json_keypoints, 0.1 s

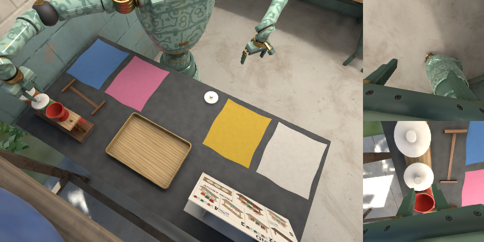R 291 -722 271, 1 0 -100, -71 71 0, 36. L 343 332 85, 0 0 -100, 0 -100 0, 110. Base. Camera 935 -290 1035, -37 12 -92, 35 93 -2
{"right": {"points": [290.1, -722.0, 390.5, 310.7, -741.5, 270.7, 271.1, -702.1, 270.4]}, "left": {"points": [342.8, 332.1, 205.4, 342.7, 267.2, 85.4, 342.6, 397.2, 85.4]}, "base": [0.0, 0.0, 0.000]}

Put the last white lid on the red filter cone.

{"right": {"points": [299.1, -681.6, 396.1, 320.0, -700.9, 276.2, 280.3, -661.5, 276.0]}, "left": {"points": [342.7, 332.6, 205.2, 342.7, 267.6, 85.3, 342.6, 397.6, 85.2]}, "base": [-0.1, 0.0, 0.000]}
